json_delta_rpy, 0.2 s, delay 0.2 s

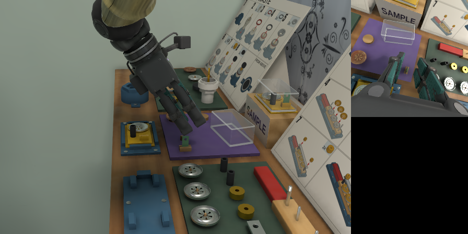R 556 260 82, 55 4 -84, 7 -100 0, 34. Camera 476 -387 369, 8 91 -41, 100 -8 2

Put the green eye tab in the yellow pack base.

{"arm": {"position": {"x": 0.2, "y": 0.0, "z": -4.1}}}
